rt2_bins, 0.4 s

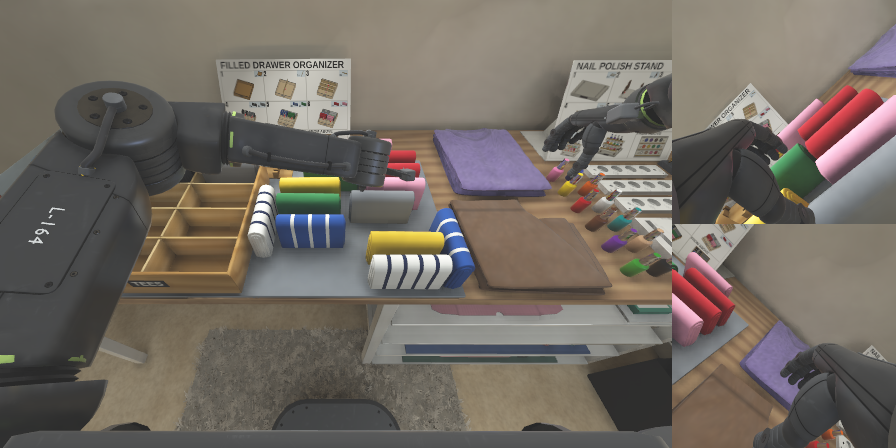R 524 -420 261, 0 -1 -100, 100 0 0, 63, tips 12 1 105, 18 77 106, 4 77 106, -10 77 102, -23 78 90. L 596 -62 167, 30 0 -96, -95 1 -30, 63, tips 13 -1 105, 18 -76 105, 3 -77 105, -10 -78 102, -23 -78 91. Base. Head 0 50. Camera 131 -2 546, 64 0 -77, 0 -100 0

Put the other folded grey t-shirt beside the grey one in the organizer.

0 128 128 128 128 128 128 58 128 128 128 128 128 128 128 128 128 128 128 128 128 128 128 124 94 110 129 126 127 56 128 128 128 128 128 128 128 128 128 128 128 128 128 128 128 128 128 128 128 128
